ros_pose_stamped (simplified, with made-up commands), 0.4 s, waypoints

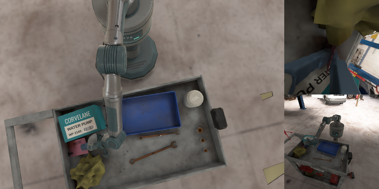R 733 -399 941, 5 -82 -58, 3 -58 82, 2. Camera 648 -55 1953, -11 3 -99, 24 97 0
pose: {position: {x: 0.7327, y: -0.3986, z: 0.9410}, orientation: {x: 0.887, y: 0.025, z: 0.016, w: 0.460}}
gripper: {position: 0.0019}

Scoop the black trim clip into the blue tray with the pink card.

pose: {position: {x: 0.7315, y: -0.4035, z: 0.9610}, orientation: {x: 0.887, y: 0.025, z: 0.016, w: 0.460}}
gripper: {position: 0.0000}
